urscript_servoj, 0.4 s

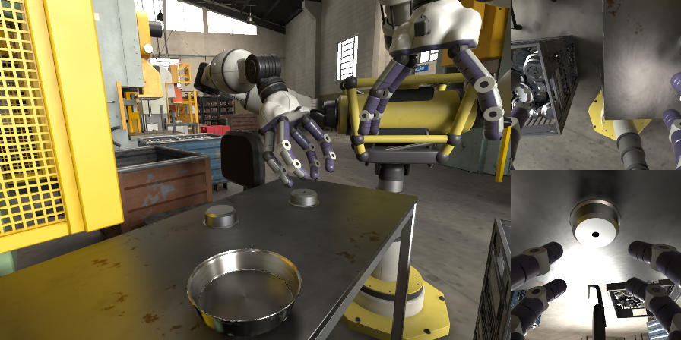R joints -28 113 42 125 116 -56 -100, 606 -347 92, 28 42 -86, -83 55 0, 90, tips 29 -58 235, 29 58 235, -29 58 235, -29 -58 235. L joints 122 1 -92 71 -63 98 -48, 668 -98 215, 0 0 -100, -49 -87 0, 202, tips 29 117 235, 29 -117 235, -29 -117 235, -29 117 235. Torso joints 337. Camera 1321 -304 257, -94 -25 -22, -25 97 -3
servoj([-0.4891, 1.9650, 0.7309, 2.1846, 2.0214, -0.9721, -1.7496]) # right
rq_move(142) # right
set_thumb([0.029, -0.058, 0.235]) # right
set_index([0.029, 0.058, 0.235]) # right
set_middle([-0.029, 0.058, 0.235]) # right
set_ring([-0.029, -0.058, 0.235]) # right
servoj([2.1209, 0.0212, -1.6080, 1.2370, -1.0967, 1.7063, -0.8390]) # left
rq_move(0) # left
set_thumb([0.029, 0.117, 0.235]) # left
set_index([0.029, -0.117, 0.235]) # left
set_middle([-0.029, -0.117, 0.235]) # left
set_ring([-0.029, 0.117, 0.235]) # left
set_torso([0.337])

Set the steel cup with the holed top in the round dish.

servoj([-0.5290, 1.9662, 0.6979, 2.2088, 1.9578, -0.8988, -1.7322]) # right
set_index([0.029, 0.057, 0.235]) # right
set_middle([-0.029, 0.057, 0.235]) # right
servoj([2.1205, 0.0235, -1.6073, 1.2397, -1.0969, 1.7039, -0.8382]) # left
